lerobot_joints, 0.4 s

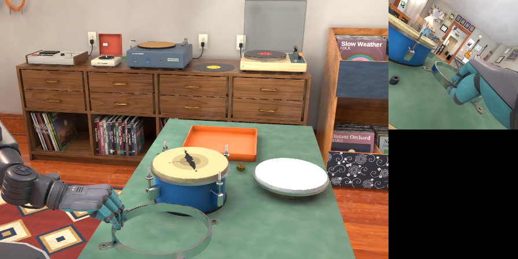R joints 63 76 181 77 -48 -87, 542 -602 65, 56 -8 -83, 79 -26 56, 0, tips 16 40 120, 21 58 122, 4 51 122, -12 51 118, -27 61 107. Torso joints 609. Base. Camera 504 -1436 592, 24 91 -35, 97 -25 0
{"j1.pos": 63.1, "j2.pos": 75.7, "j3.pos": 181.1, "j4.pos": 77.1, "j5.pos": -47.9, "j6.pos": -87.4, "grip.pos": 0, "thumb_x.pos": 15.7, "thumb_y.pos": 39.8, "thumb_z.pos": 119.8, "index_x.pos": 20.5, "index_y.pos": 58.1, "index_z.pos": 121.6, "middle_x.pos": 3.7, "middle_y.pos": 50.9, "middle_z.pos": 121.9, "ring_x.pos": -11.7, "ring_y.pos": 50.6, "ring_z.pos": 117.9, "little_x.pos": -27.4, "little_y.pos": 60.6, "little_z.pos": 107.0, "t1.pos": 608.8, "forward.pos": 0.0, "left.pos": 0.0, "turn_left.pos": 0.0}

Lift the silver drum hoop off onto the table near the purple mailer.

{"j1.pos": 63.1, "j2.pos": 72.7, "j3.pos": 189.1, "j4.pos": 80.2, "j5.pos": -47.2, "j6.pos": -91.9, "grip.pos": 0, "thumb_x.pos": 21.5, "thumb_y.pos": 86.7, "thumb_z.pos": 79.9, "index_x.pos": 19.2, "index_y.pos": 26.3, "index_z.pos": 104.7, "middle_x.pos": 5.1, "middle_y.pos": 33.5, "middle_z.pos": 111.0, "ring_x.pos": -11.1, "ring_y.pos": 46.0, "ring_z.pos": 115.8, "little_x.pos": -27.5, "little_y.pos": 60.6, "little_z.pos": 107.0, "t1.pos": 608.9, "forward.pos": -0.1, "left.pos": 0.1, "turn_left.pos": 0.0}
